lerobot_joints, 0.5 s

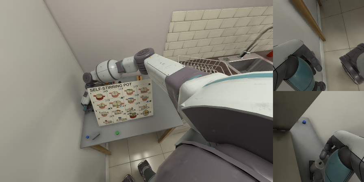R joints 82 22 -103 69 125 -60 -84, 641 20 826, -10 -1 -100, -42 91 3, 22, tips 24 29 133, 25 88 136, 8 54 92. L joints -37 18 -9 114 2 -55 19, 80 222 561, -45 -1 -89, -89 0 45, 30, tips 21 -33 153, 30 -83 154, 6 -83 155. Torso joints 557. Base. Head -36 51. Camera 105 -44 1532, 51 -37 -78, -59 -81 0
{"right_j1.pos": 81.8, "right_j2.pos": 22.3, "right_j3.pos": -102.8, "right_j4.pos": 68.7, "right_j5.pos": 124.7, "right_j6.pos": -60.2, "right_j7.pos": -83.8, "right_grip.pos": 18, "right_thumb_x.pos": 24.0, "right_thumb_y.pos": 29.0, "right_thumb_z.pos": 133.3, "right_index_x.pos": 24.9, "right_index_y.pos": 87.8, "right_index_z.pos": 135.6, "right_middle_x.pos": 8.0, "right_middle_y.pos": 54.4, "right_middle_z.pos": 92.3, "left_j1.pos": -37.1, "left_j2.pos": 17.8, "left_j3.pos": -9.2, "left_j4.pos": 114.0, "left_j5.pos": 2.4, "left_j6.pos": -55.3, "left_j7.pos": 18.9, "left_grip.pos": 25, "left_thumb_x.pos": 21.0, "left_thumb_y.pos": -33.1, "left_thumb_z.pos": 152.9, "left_index_x.pos": 29.6, "left_index_y.pos": -82.9, "left_index_z.pos": 154.4, "left_middle_x.pos": 6.0, "left_middle_y.pos": -83.3, "left_middle_z.pos": 154.9, "t1.pos": 557.3, "forward.pos": 0.0, "left.pos": 0.0, "turn_left.pos": 0.0, "pan.pos": -36.0, "tilt.pos": 51.0}

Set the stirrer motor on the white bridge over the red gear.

{"right_j1.pos": 81.7, "right_j2.pos": 22.3, "right_j3.pos": -102.8, "right_j4.pos": 68.7, "right_j5.pos": 124.6, "right_j6.pos": -60.1, "right_j7.pos": -83.8, "right_grip.pos": 13, "right_thumb_x.pos": 24.0, "right_thumb_y.pos": 32.5, "right_thumb_z.pos": 133.3, "right_index_x.pos": 26.0, "right_index_y.pos": 82.2, "right_index_z.pos": 135.6, "right_middle_x.pos": 8.0, "right_middle_y.pos": 54.5, "right_middle_z.pos": 91.9, "left_j1.pos": -37.1, "left_j2.pos": 17.8, "left_j3.pos": -9.2, "left_j4.pos": 113.9, "left_j5.pos": 2.4, "left_j6.pos": -55.2, "left_j7.pos": 18.9, "left_grip.pos": 25, "left_thumb_x.pos": 21.0, "left_thumb_y.pos": -32.9, "left_thumb_z.pos": 153.0, "left_index_x.pos": 29.6, "left_index_y.pos": -83.6, "left_index_z.pos": 154.6, "left_middle_x.pos": 6.0, "left_middle_y.pos": -83.1, "left_middle_z.pos": 155.3, "t1.pos": 557.4, "forward.pos": 0.0, "left.pos": -0.1, "turn_left.pos": 0.0, "pan.pos": -36.0, "tilt.pos": 51.0}
